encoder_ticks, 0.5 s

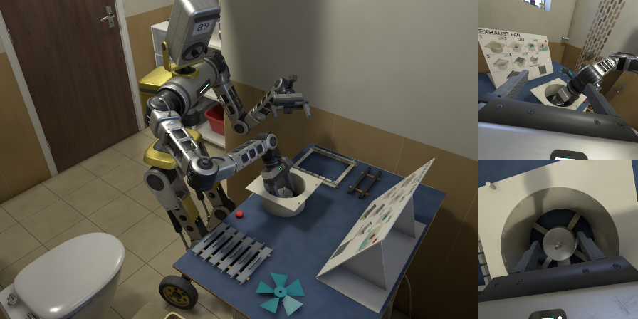R joints 72 39 -88 109 -130 85 89, 480 -150 887, 39 -11 -91, -29 -96 -1, 72. L joints 22 2 -3 122 67 -77 148, 450 23 1106, 41 -91 -10, -91 -41 -1, 110. Torso joints 421. Base. Camera 722 -1214 1810, -30 76 -58, 94 35 -1
2871,2486,1052,3285,570,3013,3065,72,2297,2074,2008,3437,2806,1174,3730,110,421,0,0,2048

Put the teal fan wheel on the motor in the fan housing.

2960,2503,1128,3321,684,3110,3030,72,2297,2073,2008,3437,2806,1174,3731,110,421,0,0,2048
